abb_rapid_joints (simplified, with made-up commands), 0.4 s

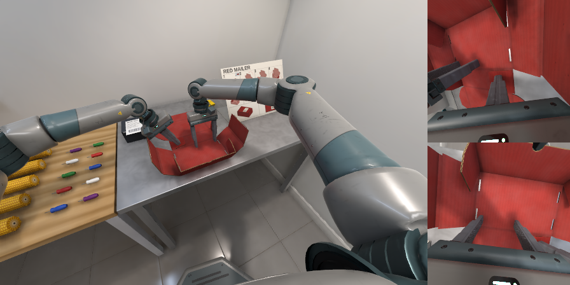R joints 91 22 -98 78 99 -89 45, 656 -117 17, -16 -3 -99, -17 98 0, 89. L joints 86 28 -92 88 -84 60 -112, 681 20 25, 8 -45 -89, -16 88 -46, 0. Torso joints 659. Base. Camera 133 -21 528, 69 -18 -70, -26 -97 0
T_ROB_R: MoveAbsJ [90.8,21.6,-98.0,77.6,99.1,-89.3,45.2], v10, fine, tool0;
T_ROB_R: g_MoveTo 89.1;
T_ROB_L: MoveAbsJ [85.8,27.9,-92.3,88.2,-83.9,60.2,-111.9], v10, fine, tool0;
T_ROB_L: g_MoveTo 0.0;
Set_torso [658.9];
Set_base [0.0,0.0,0.0];

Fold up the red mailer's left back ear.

T_ROB_R: MoveAbsJ [90.6,28.9,-93.2,89.1,101.4,-83.0,49.5], v150, fine, tool0;
T_ROB_R: g_MoveTo 20.0;
T_ROB_L: MoveAbsJ [96.8,25.4,-95.5,84.7,-78.4,76.2,-89.0], v300, fine, tool0;
T_ROB_L: g_MoveTo 20.0;
Set_torso [662.5];
Set_base [0.5,0.0,0.0];
